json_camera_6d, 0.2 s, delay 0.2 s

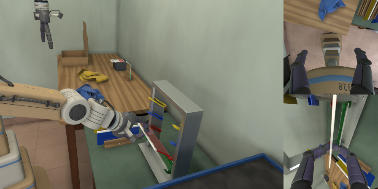R 11 135 690, 60 35 72, -61 78 13, 0, tips 0 -7 144, 0 8 145. L -458 -251 919, -8 89 44, 60 40 -70, 126, tips 0 75 146, 0 -74 147. Base. Camera 574, 8 -89 -44
{"right": {"position": [0.011, 0.135, 0.690], "rotation": [0.513, 0.518, -0.684, -0.610, 0.781, 0.133], "gripper": 0.000, "thumb": [0.000, -0.007, 0.144], "index": [0.000, 0.008, 0.145]}, "left": {"position": [-0.458, -0.251, 0.919], "rotation": [0.799, -0.207, 0.565, 0.596, 0.402, -0.695], "gripper": 0.126, "thumb": [0.000, 0.075, 0.146], "index": [0.000, -0.074, 0.147]}, "base": [0.000, 0.000, 0.000]}

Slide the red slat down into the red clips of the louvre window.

{"right": {"position": [0.028, 0.144, 0.702], "rotation": [0.515, 0.518, -0.684, -0.603, 0.785, 0.141], "gripper": 0.000, "thumb": [0.000, 0.020, 0.128], "index": [0.000, -0.029, 0.118]}, "left": {"position": [-0.458, -0.251, 0.919], "rotation": [0.799, -0.207, 0.565, 0.596, 0.402, -0.695], "gripper": 0.126, "thumb": [0.000, 0.075, 0.146], "index": [0.000, -0.074, 0.147]}, "base": [0.000, 0.000, 0.000]}
